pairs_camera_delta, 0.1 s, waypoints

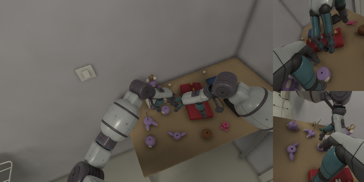R 277 107 864, 17 63 76, -90 -21 37, 119, tips 21 -14 152, 30 130 154, 6 130 155. L 165 85 963, 17 62 77, -84 49 -21, 62, tips 22 -16 153, 30 -99 155, 6 -99 154. Base. Camera 872, -16 -63 -76

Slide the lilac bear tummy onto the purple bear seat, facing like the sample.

R: position x=+0 y=+0 z=+0 thumb thumb_x=+0 thumb_y=+0 thumb_z=+0 index index_x=+0 index_y=+0 index_z=+0 middle middle_x=+0 middle_y=+0 middle_z=+0 | L: position x=+3 y=+14 z=+10 rotation rx=-0.1 ry=+0.0 rz=+0.0 grip=-7 thumb thumb_x=+0 thumb_y=-4 thumb_z=+0 index index_x=+0 index_y=+5 index_z=+0 middle middle_x=+0 middle_y=+5 middle_z=+0 | base forward=+0 left=+0 turn_left=-0.1
